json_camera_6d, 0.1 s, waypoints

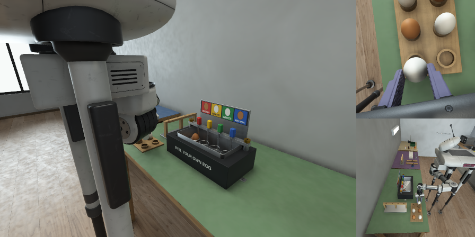R -183 83 938, -24 80 55, 71 -24 66, 39. Base. Camera 1275, -1 -94 -33
{"arm": {"position": [-0.183, 0.083, 0.938], "rotation": [-0.667, -0.544, 0.509, 0.706, -0.244, 0.665], "gripper": 0.039}, "base": [0.000, 0.000, 0.000]}

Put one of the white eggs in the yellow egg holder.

{"arm": {"position": [-0.143, 0.043, 0.909], "rotation": [-0.489, -0.592, 0.641, 0.855, -0.181, 0.485], "gripper": 0.036}, "base": [0.000, 0.000, 0.000]}
